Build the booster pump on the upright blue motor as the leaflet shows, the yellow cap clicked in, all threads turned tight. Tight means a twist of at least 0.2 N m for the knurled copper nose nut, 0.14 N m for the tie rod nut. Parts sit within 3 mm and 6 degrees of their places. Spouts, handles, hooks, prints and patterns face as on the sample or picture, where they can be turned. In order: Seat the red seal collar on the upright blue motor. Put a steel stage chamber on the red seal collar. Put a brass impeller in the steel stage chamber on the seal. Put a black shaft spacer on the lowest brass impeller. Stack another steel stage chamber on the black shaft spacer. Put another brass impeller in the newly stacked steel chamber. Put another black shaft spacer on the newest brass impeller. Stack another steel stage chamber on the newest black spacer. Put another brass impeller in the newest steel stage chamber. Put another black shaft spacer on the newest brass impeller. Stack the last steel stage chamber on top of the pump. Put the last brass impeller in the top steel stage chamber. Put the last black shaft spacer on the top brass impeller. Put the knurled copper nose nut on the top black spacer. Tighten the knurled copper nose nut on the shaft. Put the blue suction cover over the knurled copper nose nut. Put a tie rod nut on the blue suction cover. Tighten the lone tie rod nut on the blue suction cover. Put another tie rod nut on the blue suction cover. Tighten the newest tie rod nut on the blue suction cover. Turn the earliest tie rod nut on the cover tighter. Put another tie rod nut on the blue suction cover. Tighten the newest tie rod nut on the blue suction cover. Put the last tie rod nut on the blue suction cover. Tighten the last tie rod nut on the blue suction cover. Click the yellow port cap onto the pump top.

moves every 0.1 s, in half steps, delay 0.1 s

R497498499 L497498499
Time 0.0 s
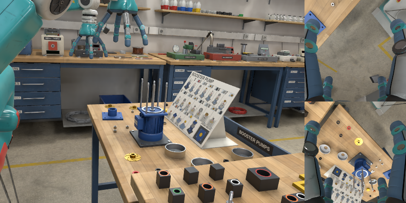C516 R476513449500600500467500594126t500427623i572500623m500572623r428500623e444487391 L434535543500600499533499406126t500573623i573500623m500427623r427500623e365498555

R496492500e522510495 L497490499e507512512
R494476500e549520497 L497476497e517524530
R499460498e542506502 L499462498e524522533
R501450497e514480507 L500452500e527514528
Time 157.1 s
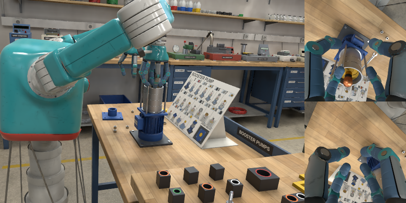C516 R499547471500600500481500598028t500479623i521500623m500521623r480500623e489499400 L481548516500600500401500490060t500537623i537500623m500464623r463500623e462508584

L503498501 B453497437
B465496444
B478496454
hold
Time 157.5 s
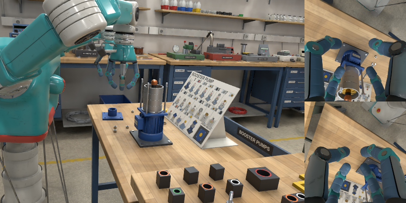C516 R475547455500600500492500600028t500479623i521500623m500521623r480500623e454499384 L461547501500600500400500501060t500537623i537500623m500464623r463500623e451507570

hold
R503498503
L498498505
hold
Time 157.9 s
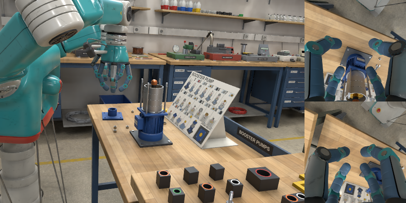C516 R473548450499600500497500600028t500479623i521500623m500521623r480500623e450499382 L462548498500600500400500506060t500537623i537500623m500464623r463500623e453507568

hold
L502498499
hold
hold
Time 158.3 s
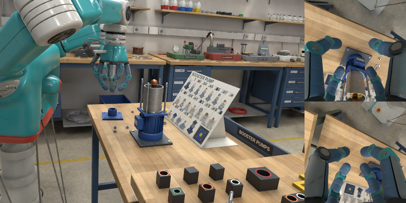C516 R472547450500600500497500600028t500479623i521500623m500521623r480500623e450499382 L461548498500600500400500506060t500537623i537500623m500464623r463500623e453508568

hold
L496510523500488500500t500503500i503500500m500497500r497500500 B500500500
L496524549500476500500
L493536572500464500500t500502500
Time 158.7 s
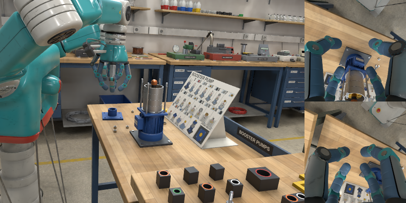C516 R472547450500600500497500600028t500479623i521500623m500521623r480500623e450499382 L461549500500600500400500503060t500537623i537500623m500463623r463500623e453508570

L494544585500456500500
L492546592500452500500
L491546594500452500500
L491546594501452502500e464518592
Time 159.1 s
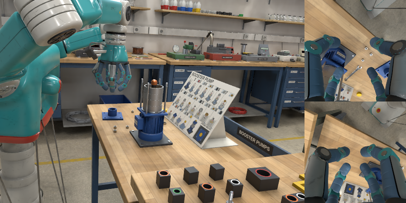C516 R472547450500600500497500600028t500479623i521500623m500521623r480500623e450499382 L460558517500600500404500472065t500539623i539500623m500461623r461500623e450512588

L493548594501452502500
L492548592500454500500
L493548594500452500500
L493546594500452500500
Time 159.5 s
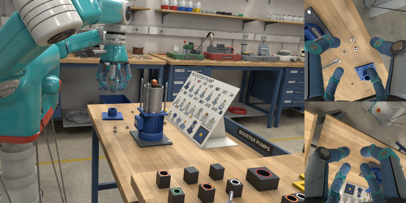C516 R472547450500600500497500600028t500479623i521500623m500521623r480500623e450499382 L458569538500600500420500440065t500539623i539500623m500461623r461500623e441517608

L493546594502452499500
L493548594503452501500e433516564
L493548594500454500500e427510558
L491548594500454500500
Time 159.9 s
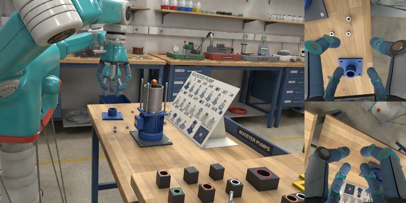C516 R472547450500600500497500600028t500479623i521500623m500521623r480500623e450499382 L457580558500600500448500415065t500539623i539500623m500461623r461500623e428522624

L491548594500452500500
L493548594500452500500
L493546594502452499500
L492546592502454499500
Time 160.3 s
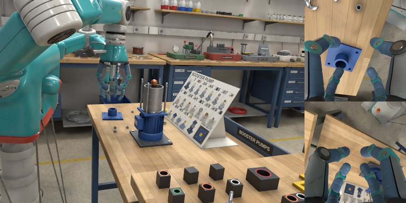C516 R472547450500600500497500600028t500479623i521500623m500521623r480500623e450499382 L456593582500600499486499401065t500539623i539500623m500461623r461500623e408525636

L494544587500456500500
L495534571500464500500
L495524552502476499500
L495512526502488499500
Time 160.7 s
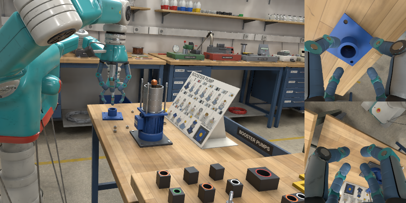C516 R472547450500600500497500600028t500479623i521500623m500521623r480500623e450499382 L455601597500600499513499401065t500539623i539500623m500461623r461500623e399526639

L499502507500496500500
hold
hold
hold
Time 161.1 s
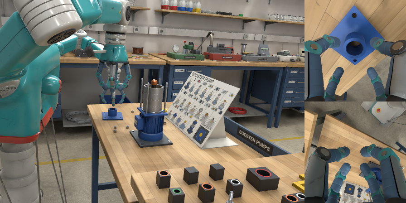C516 R472547450500600500497500600028t500479623i521500623m500521623r480500623e450499382 L455603601500600500519500402065t500539623i539500623m500461623r461500623e398527639

hold
L499496498
hold
hold
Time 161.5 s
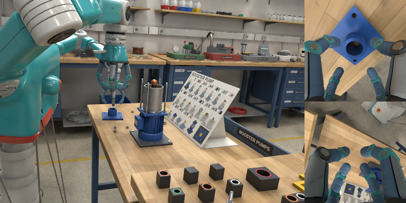C516 R472547450500600500497500600028t500479623i521500623m500521623r480500623e450499382 L455603601500600500519500402065t500539623i539500623m500461623r461500623e398527639

hold
L496520502500498500500
L493544505
L495552504
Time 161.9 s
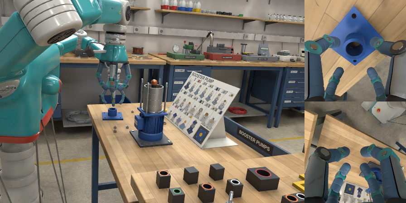C516 R472547450500600500497500600028t500479623i521500623m500521623r480500623e450499382 L454606601500600500520500402065t500539623i539500623m500461623r461500623e399528639

L496550502t500496500i496500500m500504500r504500500
L497538499t500488500i488500500m500512500r512500500e513512499
L497524499t500488500
L498512501t500488500i488500500m500512500r511500500
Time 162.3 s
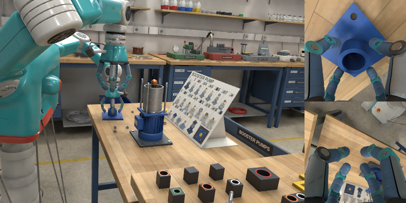C516 R472547450500600500497500600028t500479623i521500623m500521623r480500623e450499382 L454615601500600500520500402058t500535623i536500623m500464623r464500623e401531639

Lt500490500i494500500m500511500r511500500
Lt500496498i494500498m500506498r504500499
Lt500490495i484500494m500516493r513500495
Lt500483491i474500488m500525487r521500489
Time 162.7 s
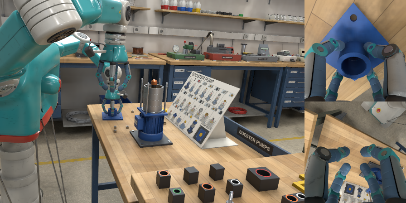C516 R472547450500600500497500600028t500479623i521500623m500521623r480500623e450499382 L454617601500600500520500402043t500527624i531500624m500471624r473500624e401532639

Lt500481491i473500487m500526487r523500488
Lt500482492i473500488r522500489
Lr521500490
hold
Lm501526488
L500492500
L500470500500498500500
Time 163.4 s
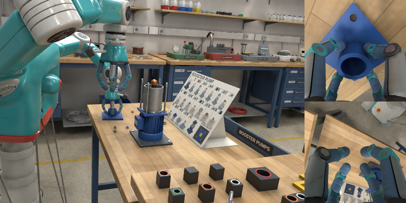C516 R472547450500600500497500600028t500479623i521500623m500521623r480500623e450499382 L454617601500600500520500402041t500526623i530500623m500472623r474500622e401532639

L504440498
L508408493500494500500
L510386487500492500500
L514380481500486500500m501526488
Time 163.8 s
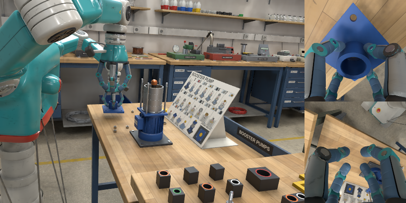C516 R472547450500600500497500600028t500479623i521500623m500521623r480500623e450499382 L455601600500600500524500403041t500526623i530500623m500472623r474500622e398526639

L518386475500482500500m501526488
L524390469500478500500t500483493m502526488
L530394462500472500500m502526488e533474485
L534400456500468500500m502526488e547472477
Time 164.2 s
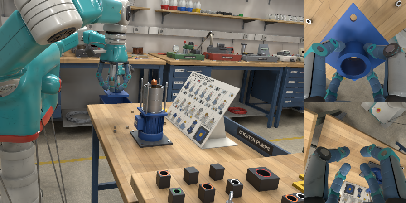C516 R472547451500600500497500600028t500479623i521500623m500521623r480500623e450499382 L459580595500600500537500407041t500526623i530500623m500472623r474500622e400521637

L538404450500464500500m502526488e556476473
L543410446502460499500m502526488e564472465
L547416440502456499500m502526488
L551422434500452500500m502526488
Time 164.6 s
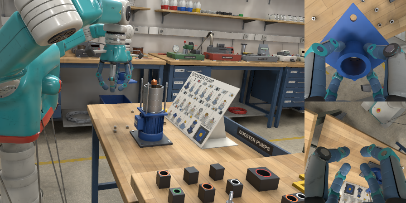C516 R472547450500600500497500600028t500479623i521500623m500521623r480500623e450499382 L470560582500600500565500424041t500526623i530500623m500472623r474500622e416514629

L552428431500448500500i473499488m502526488
L555436428500446500500i473499488m502526488
L558442425499444498500i473499488m503526488
L561450421501440497500i473499488m503526488
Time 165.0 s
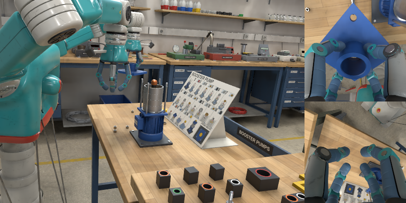C516 R472547450500600500497500600028t500479623i521500623m500521623r480500623e450499382 L482547566500600500590500456041t500526623i530500623m500472623r474500622e431508615

L561456421502440499500i473499488m503526488
L562466419500438500500i473499488m503526488e553474407
L563476416499436498500i473499488m503526488e549480402
L562494419501438497500i473499488m503526488r521499491e546494401
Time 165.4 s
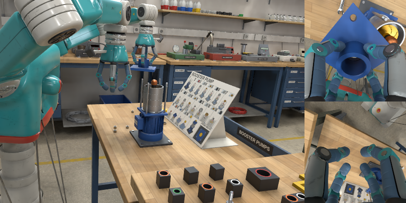C516 R472547450500600500497500600028t500479623i521500623m500521623r480500623e450499382 L496540548499600500600501501041t500526623i530500623m500472623r474500622e444503595

L558510425502444499500i473499488m503526488r521499491e539508406
L541524447500460500500i473499487m503526487r521499490e527514435
L520528470499476498500i473499487m503526487r521499490e514514471
L505516491499490498500i473499487m504526487r521499490e506510493
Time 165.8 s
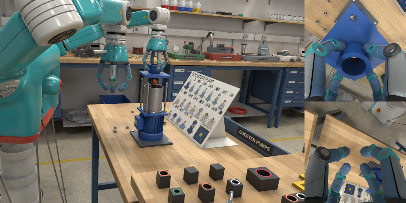C516 R472547450500600500497500600028t500479623i521500623m500521623r480500623e450499382 L506545537499600500595501531041t500526623i530500623m500472623r474500622e450505581

Li473499487m504526487r521499490e501504502
L497492499i473499487m504526487r521499490
Li473499487m504526487r521499490
Li473499487m504526487r521499490
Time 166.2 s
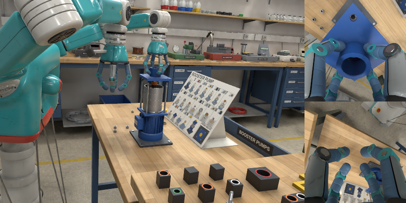C516 R472547450500600500497500600028t500479623i521500623m500521623r480500623e450499382 L506547536500600500594500533041t500526623i530500623m500472623r474500622e451507580

L496492502i473499487m504526487r521499490
L496494502i473499487m504526487r521499490
L496498500i473499487m504526487r521499490
L496500500i473499487m504526487r521499490
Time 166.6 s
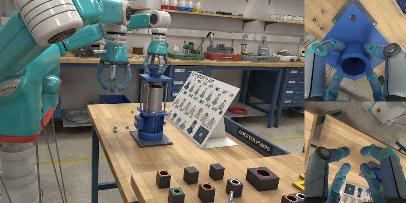C516 R472547450500600500497500600028t500479623i521500623m500521623r480500623e450499382 L506548536500600500594500533041t500526623i530500623m500472623r474500622e451507581

L497502499500502500500i473499487m504526487r521499490
L497502499i473499487m504526487r521499491
L497502499i472499487m504526487r520499491
L498502501i473499487m504526487r520499491
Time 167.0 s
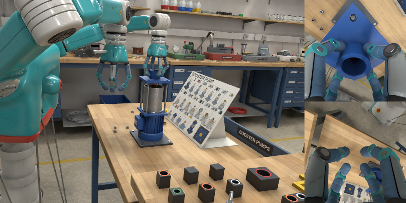C516 R472547450500600500497500600028t500479623i521500623m500521623r480500623e450499382 L506550536500600500595500532041t500526623i530500623m500472623r474500622e451508581

L498502501i472499487m504526487r520499491
L498500501t501484493i472499487m504527487r520499491
Li472499487m504526488r520499491
Li472499487m504526488r520498491
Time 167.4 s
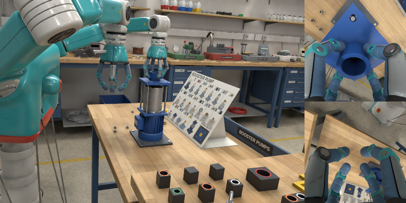C516 R472547450500600500497500600028t500479623i521500623m500521623r480500623e450499382 L506552536500600500595500532041t500526623i530500623m500472623r474500622e451508582

Li472499487m504526487r520498491
Li472498487m505527487r520498491
L496498500i472498487m505527487r520498491
L496510500i472498487m505526487r520498491
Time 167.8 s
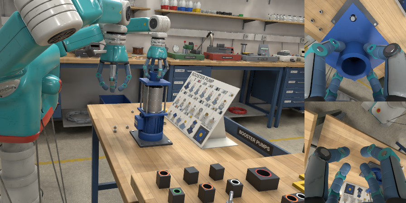C516 R472547450500600500497500600028t500479623i521500623m500521623r480500623e450499382 L506552536500600500595500532041t500526623i530500623m500472623r474500622e451509582

L497514499i473498487m505527487r520498491
L497508499i472498487m505527487r520498491
L497504499t500492497i485499495m503515495r510499496
Lt500499500i499500500m500501500r501500500
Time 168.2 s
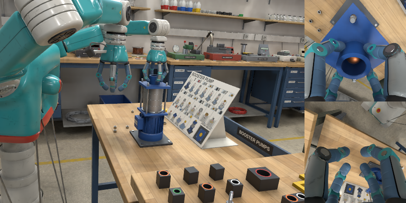C516 R472547450500600500497500600028t500479623i521500623m500521623r480500623e450499382 L506556536500600500595500532042t500526623i530500623m500472623r474500622e451510583

Lt500502500i501500500m500499500r499500500
Lt500503500i502500500m500497500r498500500
Lt500503500i503500500m500497500r497500500
Lt500506500i505500500m500495500r493500500
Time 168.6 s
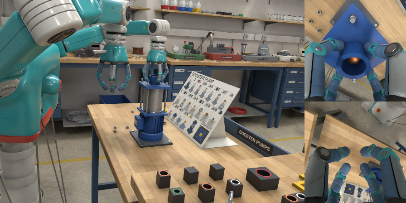C516 R472547450500600500497500600028t500479623i521500623m500521623r480500623e450499382 L506556536500600500595500532047t500529623i532500623m500469623r472500623e451510583

Li505500500
Li501500500
Lm500499500
Li499500500
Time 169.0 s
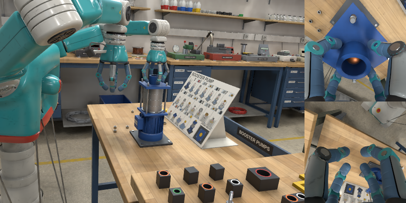C516 R472547450500600500497500600028t500479623i521500623m500521623r480500623e450499382 L506556536500600500595500532056t500534623i536500623m500465623r466500623e452510583

hold
hold
hold
L496496502
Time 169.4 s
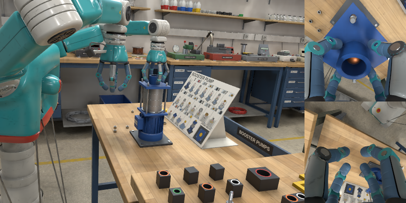C516 R472547450500600500497500600028t500479623i521500623m500521623r480500623e450499382 L506556536500600500595500532057t500535623i535500623m500465623r465500623e452510583

hold
hold
hold
R497482499 L498470501
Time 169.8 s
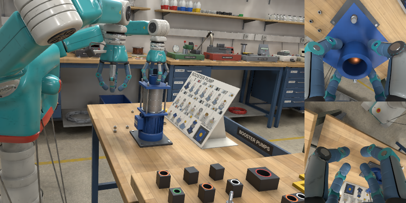C516 R472547450500600500497500600028t500479623i521500623m500521623r480500623e450499382 L506556536500600500595500532057t500535623i535500623m500465623r465500623e451510583

R498468501 L495442504t500496500i496500500m500505500r504500500
R498474501 L475430519500504500500t500488500i488500500m500513500r511500500
R497488499 L453438543500506500500i488500500r511500500
L436464561500510500500t500490500i489500500m500508500r511500500
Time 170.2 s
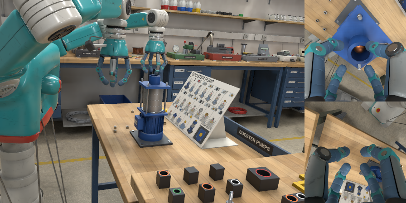C516 R472543450500600500497500600028t500479623i521500623m500521623r480500623e450498382 L502545539500600500595500530044t500528623i530500623m500471624r471500623e449506584

L427494569500512500500t500495498i492500497m500508497r507500498
R498498501 L428528566500510500500t500498500i497500500m500503500r502500500e447504593
L434554560500508500500t500496499i494500498m500507498r505500498
L444576549500508500500t500491496i486500494m500514494r513500494
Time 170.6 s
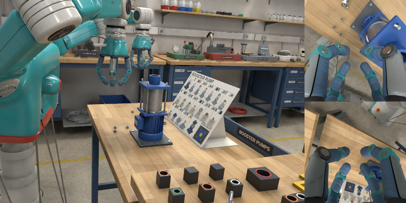C516 R472543450500600500497500600028t500479623i521500623m500521623r480500623e449498382 L487547554501600500597499523029t500521622i521500622m500479623r478500622e439503603

L457588537500508500500t500499500i498500500m500503500r502500500
L469598526t500495498i493500497m500508497r507500498
L479602517t500505503i508500504m500492504r493500504
L485604511500502500500t500504502r495500503
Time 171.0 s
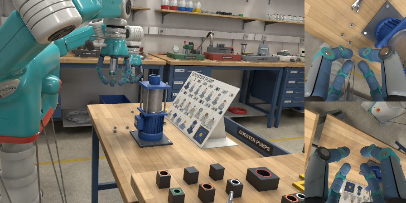C516 R472543450500600500497500600028t500479623i521500623m500521623r480500623e449498382 L479567561500600500598499519015t500516621i514500620m500487620r485500620e433511615

L490606506m500492503e506540510
L494606502
L496606500
L497604499
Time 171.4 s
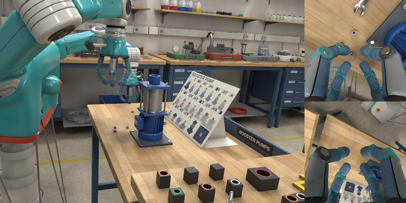C516 R472543450500600500497500600028t500479623i521500623m500521623r480500623e449498382 L478594563500600500598500519028t500520623i520500623m500480623r480500623e435524618

L498598501498502501500
L498580501
L497556499
L497528499
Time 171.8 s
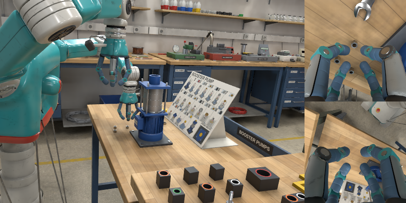C516 R472543450500600500497500600028t500479623i521500623m500521623r480500623e449498382 L478611563500600500598501518028t500521623i521500623m500479623r480500623e437532617

hold
hold
hold
hold
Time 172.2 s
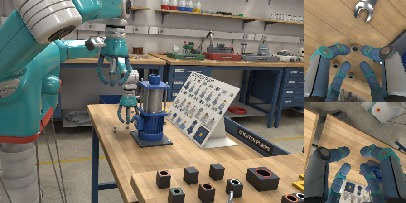C516 R472543450500600500497500600028t500479623i521500623m500521623r480500623e449498382 L478613563500600500598500518028t500521623i521500623m500479623r480500623e438534617

hold
L500496500
hold
hold
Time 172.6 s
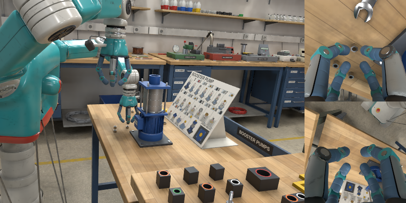C516 R472543450500600500497500600028t500479623i521500623m500521623r480500623e450498382 L478613563500600500598500518028t500521623i521500623m500479623r480500623e438534617

hold
L498518501502504499500
L497536503502506499500t500496500i496500500m500505500r504500500
L497536503500504500500t500495500i495500500r505500500
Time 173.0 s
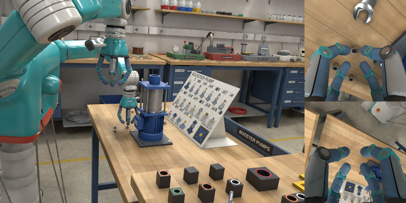C516 R472543450500600500497500600028t500479623i521500623m500521623r480500623e450498382 L478617563500600501599500516027t500520623i520500623m500480623r480500623e439537616

L498524501i495500500m500505500r505500500
L498510501t500495500i495500500m500506500r506500500
L498502501t500495500i495500500m500506500r506500500
Lt500495500i495500500m500506500r506500500
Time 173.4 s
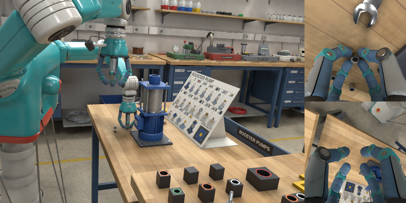C516 R472543450500600500497500600028t500479623i521500623m500521623r480500623e450498382 L478621563500600500599500515014t500514623i515500623m500486624r486500624e439539616

Lt500495500i494500500m500506500r506500500
Lt500499499i498500499m500502499r502500499
Lt500495497i492500495m500509495r509500495
Lt500490494i485500491m500515490r515500490
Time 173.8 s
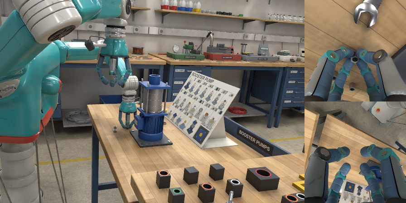C516 R472543450500600500497500600028t500479623i521500623m500521623r480500623e449498382 L478621563500600500599500515011t500512624i513500624m500488624r488500624e439539616

Lt500487493i481500489m500519488r519500488
Li482500490m500518489
hold
L499482498i483500490
L499456498e495470504
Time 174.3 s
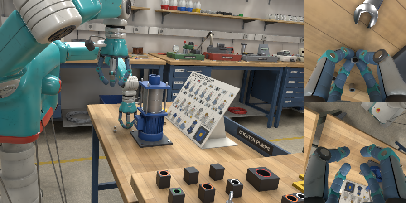C516 R472543450500600500497500600028t500479623i521500623m500521623r480500623e450498382 L478621563500600500599500515009t500511623i511500623m500489623r490500623e439538616

L500428500
L500404500
L501392497500498500500
L504388494500496500500
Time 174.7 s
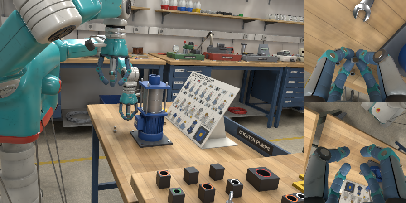C516 R472543450500600500497500600028t500479623i521500623m500521623r480500623e450498382 L478604563500600500599500515008t500511623i511500623m500489623r490500623e436528618

L504388494500496500500
L506390493500494500500
L506390489501492502500e496446484
L509390485501490502500
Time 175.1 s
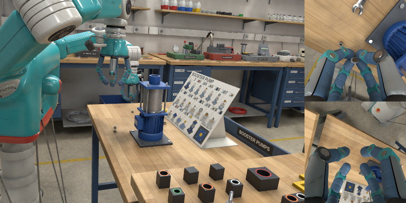C516 R472543450500600500497500600028t500479623i521500623m500521623r480500623e450498382 L479583562501600500598499518008t500511623i511500623m500489623r490500623e434520618

L512390482500488500500
L513392479500486500500
L518394475500482500500
L522398469500476500500
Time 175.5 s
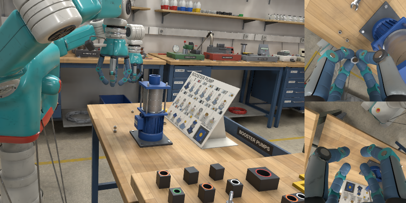C516 R472543450500600500497500600028t500479623i521500623m500521623r480500623e450498382 L481560558500600500596500527008t500511623i511500623m500489623r490500623e434509612

L530408457500468500500
L538422445500460500500
L537452444502462499500
L528494456502470499500
